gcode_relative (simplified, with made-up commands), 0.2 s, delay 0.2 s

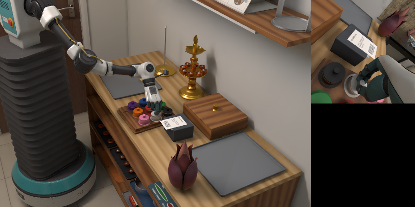R 246 -722 861, 0 -1 -100, -45 -89 0, 6, tips 15 34 124, 24 54 125, 6 57 125, -10 43 56, -22 42 51. Base. Camera -891 -1726 1924, 62 55 -56, 67 -74 2

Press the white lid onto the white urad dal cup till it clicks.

G91 G1 X-0.2 Y-0.4 Z-0.4 A0.0 B0.0 C0.0 S11.7
M100 (thumb) -0.4 -7.2 1.2
M100 (index) 0.8 6.1 1.2
M100 (middle) 0.5 5.3 0.8
